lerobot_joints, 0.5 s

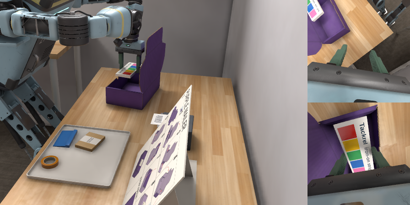R joints 123 26 -95 99 94 -87 -10, 500 -88 136, 0 -1 -100, -99 13 0, 64. L joints 112 61 -69 118 -70 85 -84, 428 212 216, -6 -42 -90, -63 72 -30, 60. Torso joints 386. Base. Camera 815 -1403 656, -14 88 -45, 98 18 4
{"right_j1.pos": 123.2, "right_j2.pos": 25.9, "right_j3.pos": -94.8, "right_j4.pos": 98.9, "right_j5.pos": 93.6, "right_j6.pos": -87.0, "right_j7.pos": -9.8, "right_grip.pos": 58, "left_j1.pos": 111.6, "left_j2.pos": 61.5, "left_j3.pos": -69.4, "left_j4.pos": 118.1, "left_j5.pos": -69.6, "left_j6.pos": 85.0, "left_j7.pos": -83.9, "left_grip.pos": 55, "t1.pos": 386.0, "forward.pos": 0.0, "left.pos": 0.0, "turn_left.pos": 0.0}

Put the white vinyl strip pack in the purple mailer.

{"right_j1.pos": 115.5, "right_j2.pos": 20.1, "right_j3.pos": -97.9, "right_j4.pos": 93.4, "right_j5.pos": 86.2, "right_j6.pos": -81.2, "right_j7.pos": -8.6, "right_grip.pos": 54, "left_j1.pos": 111.7, "left_j2.pos": 61.5, "left_j3.pos": -69.3, "left_j4.pos": 118.2, "left_j5.pos": -69.5, "left_j6.pos": 85.0, "left_j7.pos": -83.9, "left_grip.pos": 55, "t1.pos": 385.8, "forward.pos": 0.0, "left.pos": 0.1, "turn_left.pos": 0.0}
